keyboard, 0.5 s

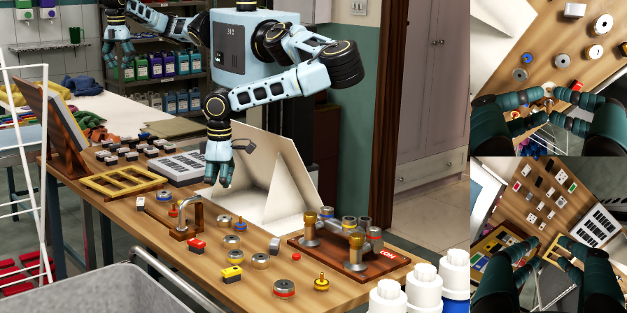R -400 329 2069, 1 100 0, 97 -1 -26, 27, tips 19 -22 131, 19 22 131, -19 22 131, -19 -22 131. L -43 546 1429, -1 100 0, -17 0 -98, 10, tips 19 13 109, 19 -13 109, -19 -9 106, -19 9 106. Base. Camera 684, 0 31 95, 100 1 0

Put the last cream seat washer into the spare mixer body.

L> d99 s63 q13 x10 index 0 2 -1
